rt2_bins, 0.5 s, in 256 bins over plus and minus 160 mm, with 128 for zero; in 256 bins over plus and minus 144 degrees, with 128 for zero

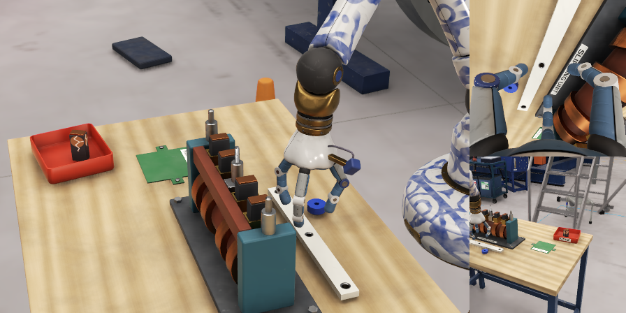R 451 45 77, 9 5 -100, 99 -9 8, 72, tips 0 -44 147, 38 22 146, -38 22 147. Camera 897 1100 832, -25 -83 -50, -95 30 -1

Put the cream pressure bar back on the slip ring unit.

0 127 128 110 126 132 132 125 128 128 128 128 128 128 128 128 128
